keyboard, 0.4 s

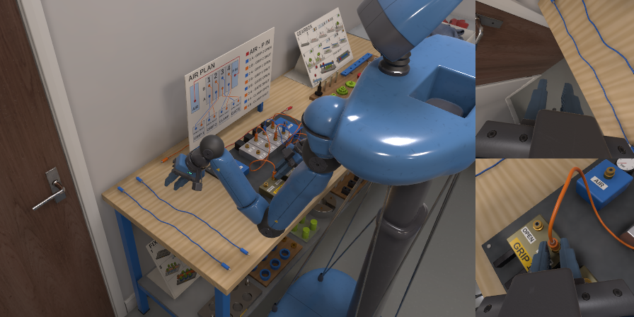R 173 1211 1285, -67 70 -24, -34 0 94, 18. L -197 1048 1059, -60 79 10, 80 60 7, 24. Base. Camera 1279, 1 66 75, 100 -2 0

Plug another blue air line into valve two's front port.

R> d6 r8 w3 z6 L> a2 f3 s9 q2
